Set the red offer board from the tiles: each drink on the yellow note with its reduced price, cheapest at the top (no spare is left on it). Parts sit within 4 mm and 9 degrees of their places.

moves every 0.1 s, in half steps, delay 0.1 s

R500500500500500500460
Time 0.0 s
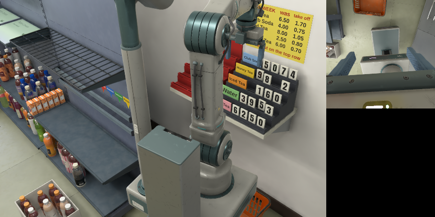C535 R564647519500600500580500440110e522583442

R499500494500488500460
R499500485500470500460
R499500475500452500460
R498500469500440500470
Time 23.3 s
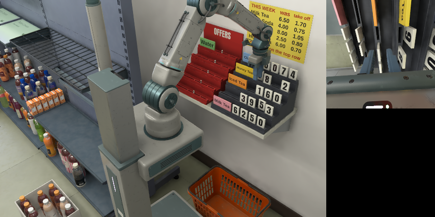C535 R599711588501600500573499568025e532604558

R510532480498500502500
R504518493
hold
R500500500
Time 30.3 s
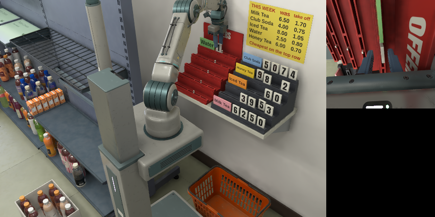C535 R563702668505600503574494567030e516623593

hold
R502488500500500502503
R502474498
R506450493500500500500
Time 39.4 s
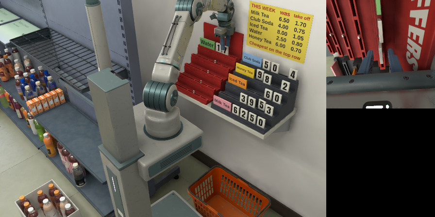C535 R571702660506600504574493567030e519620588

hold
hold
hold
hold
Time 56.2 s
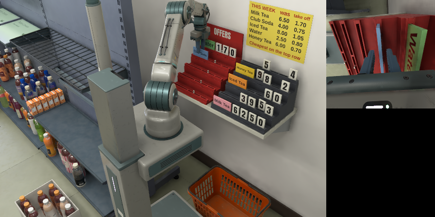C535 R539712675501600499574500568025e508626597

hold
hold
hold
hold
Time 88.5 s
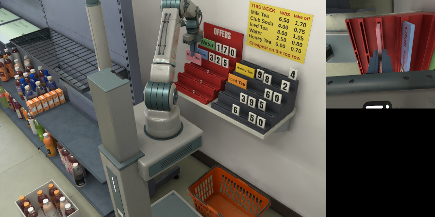C535 R528713666501600499574500568005e504616591

R500504498
hold
hold
hold
R500512500
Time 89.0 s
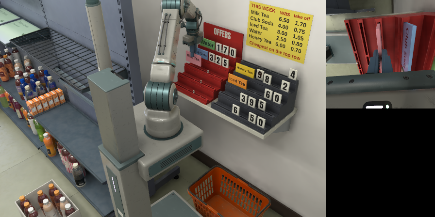C535 R528714665501600499574500568005e504616591

R500522500
R500528500
R500526498
R500526498e496510509
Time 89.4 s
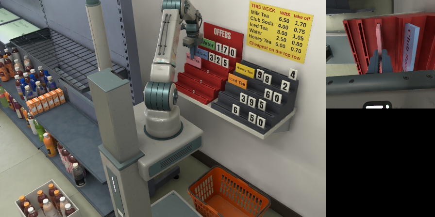C535 R528718666501600499574500568005e504618592

R500526500
R500518500
hold
hold
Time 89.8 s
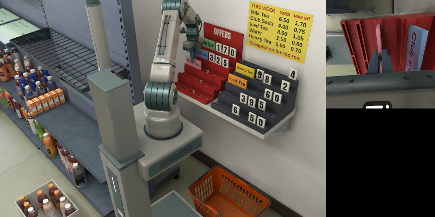C535 R528722665501600499574500568005e504620594

hold
R500500500500500500520
hold
hold
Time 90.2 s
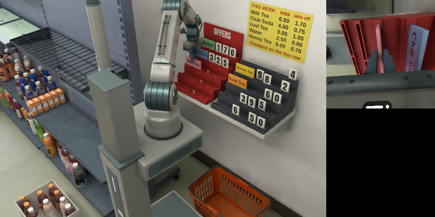C535 R528722665501600499574500568025e504620594

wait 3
R500486500500500500508
R502470498
R509448494
R522436484
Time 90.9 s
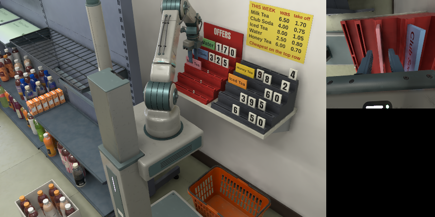C535 R529718665501600499574500568033e504618592

R548438465502500500500
R572452445502500498500
R591468433
R595480432500500498500
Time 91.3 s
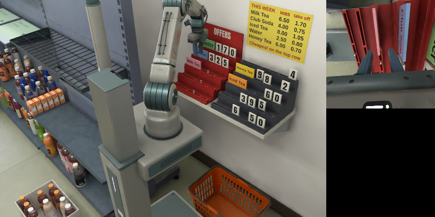C535 R539707657501600500574499567033e508610583

R598488430500500498500
R598488430502500498500e530482463
R598488428502500498500
R596488430
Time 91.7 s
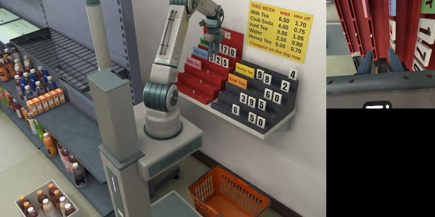C535 R559704643502600501574498567033e515606575

R598488430500500498500
R598488430501500496500
R596488430
R596488430502500498500
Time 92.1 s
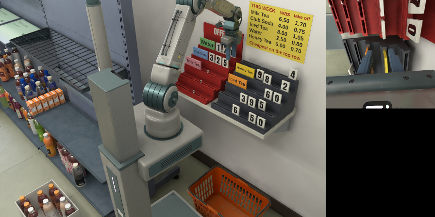C535 R578702629504600502574496568033e523605568

R598490430502500498500
R598490430
R596488430501500496500
R596488430
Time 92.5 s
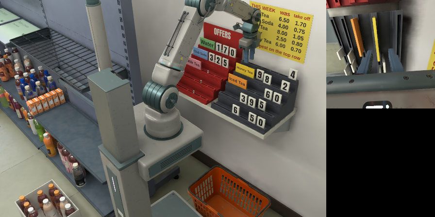C535 R598700614504600503573494568033e532606562

R596488430502500498500e543516478
R596490430502500498500
R598488430
R593490431502500498500
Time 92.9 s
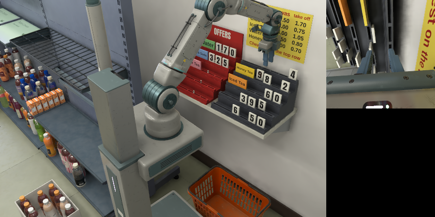C535 R617697600506600505573493568033e542610558

R586492440503500496500
R571496449
R550502463
R533508476
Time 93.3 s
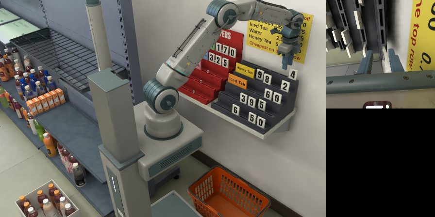C535 R633696588507600506573491568033e550616553

R516506489
R505502497
hold
hold
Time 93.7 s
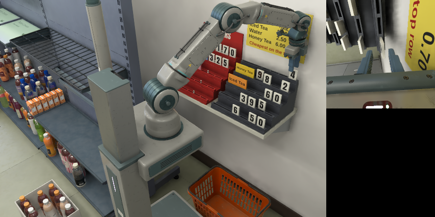C535 R636697586507600506573491568033e552617553

hold
R502510500
R502522502
R502528502
R502522502
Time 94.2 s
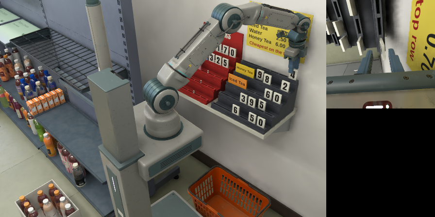C535 R637701586507600506573491568033e553619553

R502514500
R500508500
R500504500
hold
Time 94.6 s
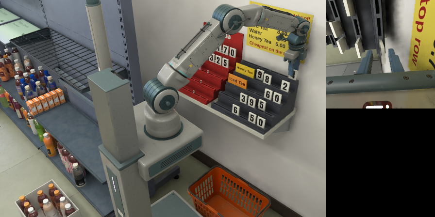C535 R637703586507600506573491568033e553619553

hold
R500500500500500500467
hold
R500500500
hold
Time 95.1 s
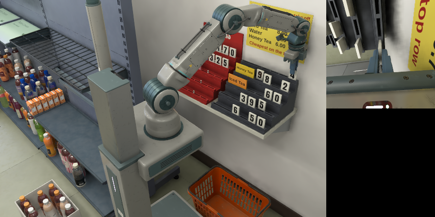C535 R637703586508600506573490568005e553619553

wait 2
R498488498
R496472497
R495448497
R486434499
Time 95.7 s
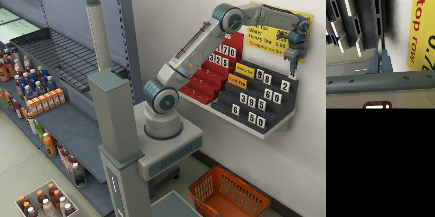C535 R636698586507600506573491567005e552617553

R460436518
R430452541500500502500
R410476559497500504500
R405496565e442466527
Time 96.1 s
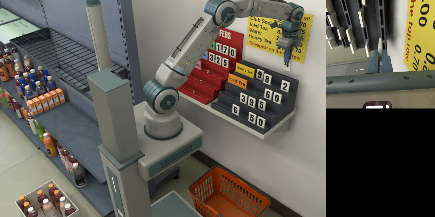C535 R625688593507600505573491567005e543609553

R405512565
R405514565498500502500
R405512565497500504500
R405512565
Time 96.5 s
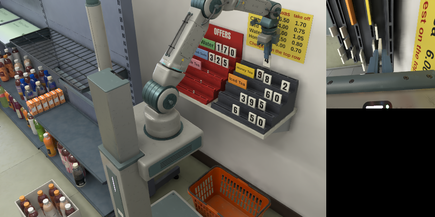C535 R605690606506600504574493567005e532604558

R405514565497500504500
R403512564
R405514565
R405514565500500502500
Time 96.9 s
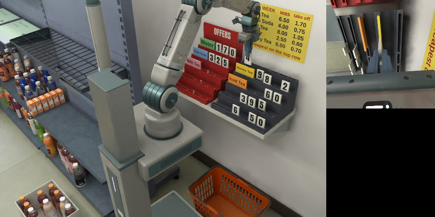C535 R586693619504600502574495567005e524602562

R405512565497500504500
R405512565497500504500
R405514565497500504500e463504533
R405514565
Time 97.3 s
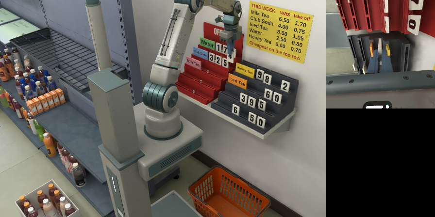C535 R567696632502600501574498568005e517602568

R405514565499500504500
R408520563
R415534558498500502500
R427548550498500502500
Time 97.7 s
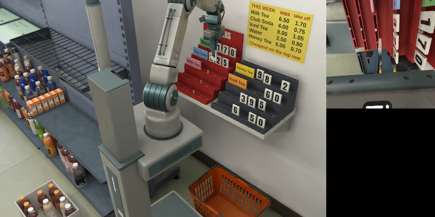C535 R549700645501600500574500567005e511604575

R451558533
R478560516
R495548503
R500530502
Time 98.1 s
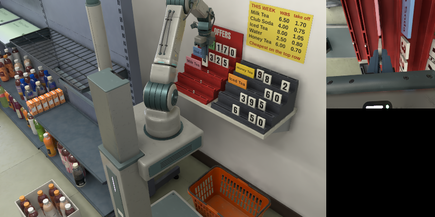C535 R542711650500600499574501567005e510609581

R500514500
hold
R500500498
hold
hold
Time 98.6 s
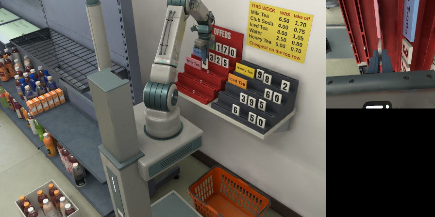C535 R542713650500600499574500568005e510610582

R500510500
R500522500
R500530500
R502528500
R500526498
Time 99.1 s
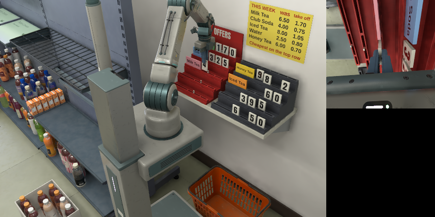C535 R542717650500600499574501568005e511612584

R500524500
R500516500
hold
hold
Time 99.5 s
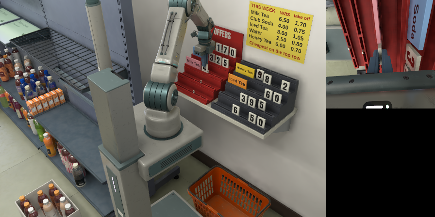C535 R542721650500600499574501568005e512613585

R500500500500500500520
R500500500
hold
hold
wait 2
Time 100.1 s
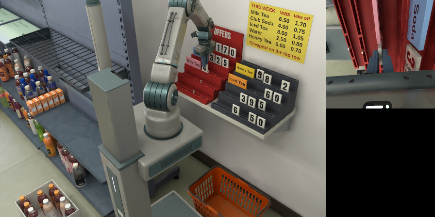C535 R542722650500600499574500568025e512613585

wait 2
R500488500
R500472498
R505452495
R517442487
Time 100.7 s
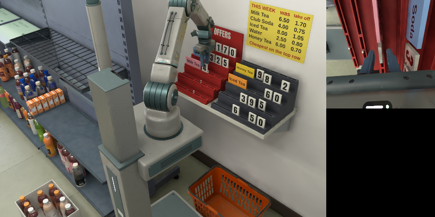C535 R542718650500600499574501568025e511611583

R541442469e502474468
R565454450
R580470437
R585484433
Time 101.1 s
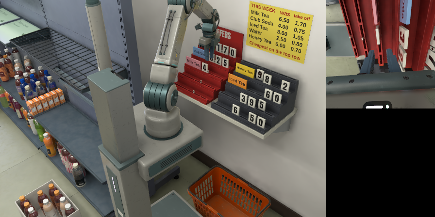C535 R552708643500600499574500568025e514606576

R585492432
R587494432
R587494432
R587494432
